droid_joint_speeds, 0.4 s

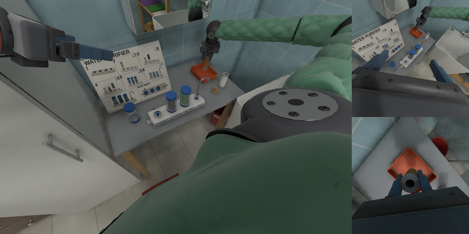R joints 64 90 -79 106 69 -67 -117, 635 -719 129, 22 -19 -96, -65 -76 0, 38. L joints 115 43 -89 144 76 -44 -128, 463 -75 503, 30 -75 -59, -93 -38 0, 110. Torso joints 720. Camera 115 -48 666, 43 -34 -84, -62 -79 0

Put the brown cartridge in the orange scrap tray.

[-0.06, -0.03, -0.03, -0.03, -0.04, 0.08, 0.03, 1.00, 0.00, 0.00, 0.00, 0.00, 0.00, 0.00, 0.00, 0.00, 0.000]
